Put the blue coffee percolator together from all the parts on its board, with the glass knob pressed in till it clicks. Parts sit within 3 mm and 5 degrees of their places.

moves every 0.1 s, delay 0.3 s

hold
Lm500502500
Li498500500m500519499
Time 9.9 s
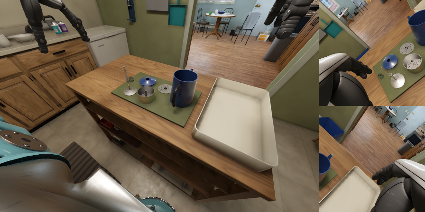C547 R553510307500600500550500586096t515488623i521606624m504606625e587488236 L434526336500600500450500414096t515512623i521394624m504394625e383535298

Li496500500m500544485
Li495500500m501556462
Li496500500m502543456
Lm502520467
hold
Lm500502493
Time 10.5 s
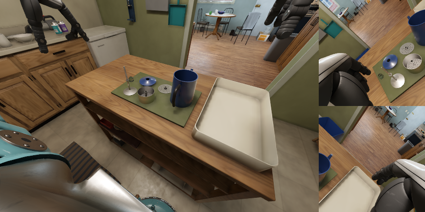C547 R553510307500600500550500586096t515488623i521606624m504606625e587488236 L434526336500600500450500414077t515512623i517395624m505446602e383535298

Li500503501m500500495
R506500496 Lt500494501i500511501
R516500491 Lt500489501i500516501
R529500484 Lt500488501i500514500
R538500478 Lt500487500i500512500
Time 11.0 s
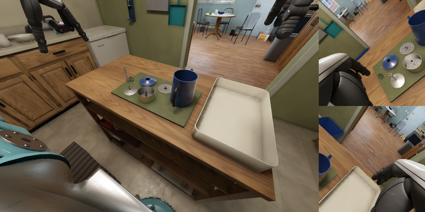C547 R553510307500600500550500586096t515488623i521606624m504606625e587488236 L434526336500600500450500414071t515512623i516396624m506457575e383535298

R543500475 Lt500487500i500513500
R544500475 Lt500487500i500513500
R544500475 Lt500487500i500512500
R544500475 Lt500489500i500512500
R538500478e518510471 Lt500490500i500511500
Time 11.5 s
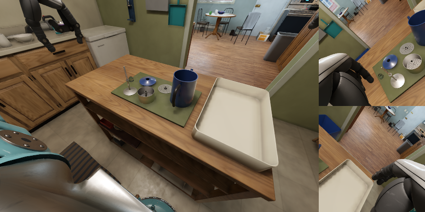C547 R570511297500600500550500586096t515488623i521606624m504606625e599492226 L434526336500600500450500414041t515493624i516419625m506456574e383535298

R529500483e512507478 Lt500491500i500504500
R518499489 Lt500491500i499504500
Lt500501500i500502500
Lt500497499i500507499m500500498
Lt500497500i500502500m500501500
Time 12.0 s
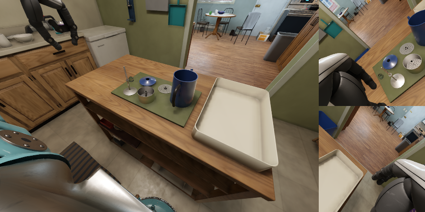C547 R590511286500600500550500586096t515488623i521606624m504606625e611498211 L434526336500600500450500414018t515478624i516433625m506456574e383535298

hold
Lt500496500m500500501
Lt500498500i500502500
R500500500 L500500501t500498500i500499500
L500501502
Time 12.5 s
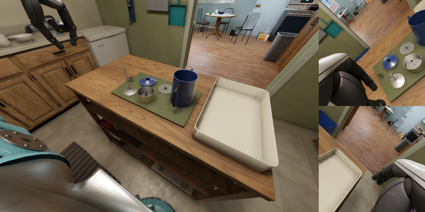C547 R591511285500600500550500586096t515488623i521606624m504606625e612499210 L434526336500600500450500414011t515473624i515437625m506457574e383535298

L500503504499501499500
L501505507499502498500
L502506510499502497500
L502507512498502497500
Re500500499 L503508514498503497500e503507505
L504510515498504497500e504508507
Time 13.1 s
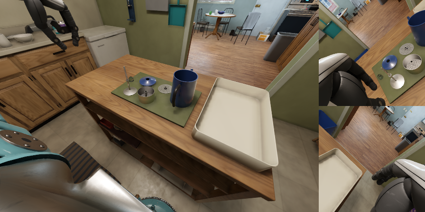C547 R591511285500600500550500586096t515488623i521606624m504606625e612499210 L434527338502600499448500414010t516471624i516436625m506456574e383536298

L507510517499504497500e505509509
L508512519499504497500e506509509
L510513520499505497500e507508510
L512513521499506498500e508506511
L514513521499506498500e508505510
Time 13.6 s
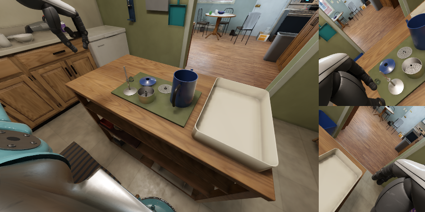C547 R591511285500600500550500586096t515488623i521606624m504606625e612499210 L436531345507600495444500417010t516471624i516436625m506456574e385540301

L516513521500506499500e509503511
L517512521501506500500e510501512
L517511521501506500500e510501511
L517510520501505501500e510498511
L516509517502505502500e509498509
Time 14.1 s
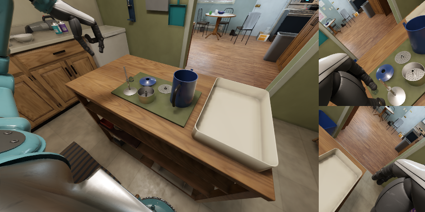C547 R590510285500600500550500586096t515488623i521606624m504606625e611499210 L443538356510599493435501424010t516471624i516436625m506456574e389543306

L515508516503505502500e509496509
L514507515503505502500e508493508
L512506514503504503500e507494506
L511505512503503503500e507495506
L508504510502502503500e506494505
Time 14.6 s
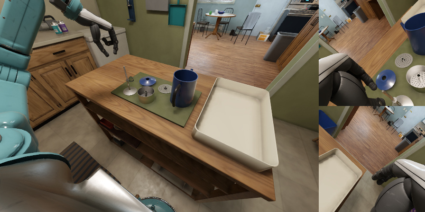C547 R590510285500600500550500586096t515488623i521606624m504606625e611498210 L452543366507600495428501431010t516471624i516436625m506456574e395542312

L506503508502502503500e504495503
L505501507502502502500e503496502
L503501505e502496502
L501501502501500501500
L500500501
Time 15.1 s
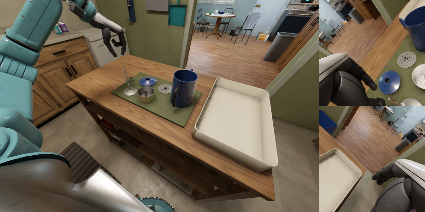C547 R591511285500600500550500586096t515488623i521606624m504606625e612499210 L457546372501600498424500435010t516471624i516436625m506456574e399539315

hold
hold
hold
L500508500
L500517500
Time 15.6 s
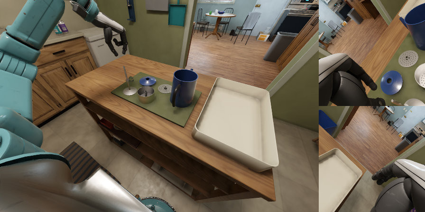C547 R590510285500600500550500586096t515488623i521606624m504606625e611498210 L458545373500600500423500436010t516471624i516436625m506456574e399537316

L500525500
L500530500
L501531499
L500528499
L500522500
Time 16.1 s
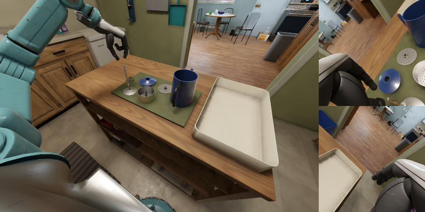C547 R590510285500600500550500586096t515488623i521606624m504606625e611499210 L458551373500600500423500436010t516471624i516436625m506456574e397539314

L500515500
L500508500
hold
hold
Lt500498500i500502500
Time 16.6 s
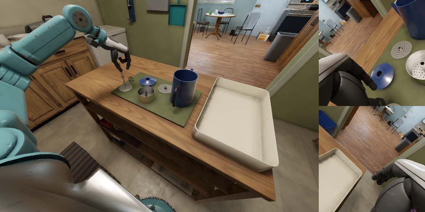C547 R591510285500600500550500586096t515488623i521606624m504606625e611499210 L458564373500600500423500436010t516471624i516436625m506456574e393541310

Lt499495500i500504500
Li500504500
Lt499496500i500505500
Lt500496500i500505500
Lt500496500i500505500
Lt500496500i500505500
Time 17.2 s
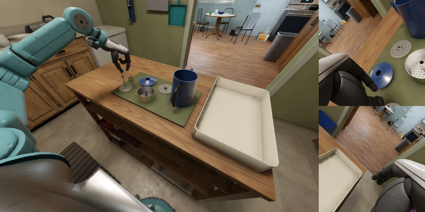C547 R591510285500600500550500586096t515488623i521606624m504606625e611499210 L458565373500600500423500436004t515466624i516439625m506456574e393542310

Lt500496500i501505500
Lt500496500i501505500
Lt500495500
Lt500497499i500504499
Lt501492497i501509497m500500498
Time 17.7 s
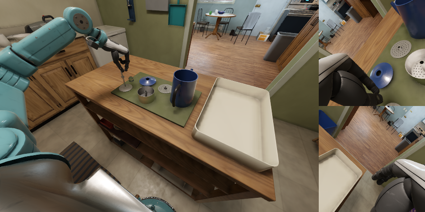C547 R590510285500600500550500586096t515488623i521606624m504606625e611499210 L458565373500600500423500436000t515461624i516446626m506456574e393542310

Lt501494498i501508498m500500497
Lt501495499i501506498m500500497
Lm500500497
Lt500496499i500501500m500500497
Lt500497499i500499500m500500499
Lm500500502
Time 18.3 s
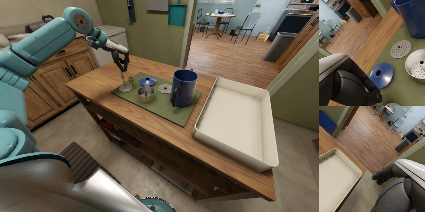C547 R590510285500600500550500586096t515488623i521606624m504606625e611499210 L458565373500600500423500436000t515460625i517450625m506456572e393542310

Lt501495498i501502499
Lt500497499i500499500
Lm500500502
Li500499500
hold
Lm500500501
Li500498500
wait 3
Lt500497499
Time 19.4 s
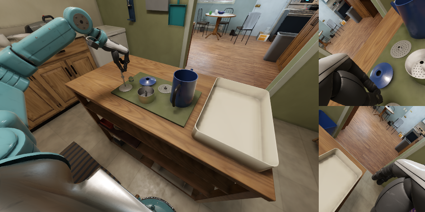C547 R591510285500600500550500586096t515488623i521606624m504606625e611499210 L458565373500600500423500436000t515462625i518450625m506456574e393542310

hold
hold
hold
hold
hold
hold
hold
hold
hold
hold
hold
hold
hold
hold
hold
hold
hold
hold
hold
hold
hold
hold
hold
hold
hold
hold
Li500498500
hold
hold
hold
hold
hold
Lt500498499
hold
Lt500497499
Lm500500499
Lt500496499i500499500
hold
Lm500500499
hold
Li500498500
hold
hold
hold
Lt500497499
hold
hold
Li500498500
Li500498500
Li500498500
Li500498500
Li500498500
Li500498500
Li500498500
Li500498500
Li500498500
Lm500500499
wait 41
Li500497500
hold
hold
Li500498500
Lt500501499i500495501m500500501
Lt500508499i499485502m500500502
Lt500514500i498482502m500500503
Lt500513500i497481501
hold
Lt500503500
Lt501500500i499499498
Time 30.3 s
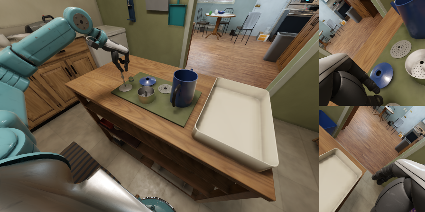C547 R591510285500600500550500586096t515488623i521606624m504606625e611499210 L458565373500600500423500436000t515465624i518445627m506456573e393542310

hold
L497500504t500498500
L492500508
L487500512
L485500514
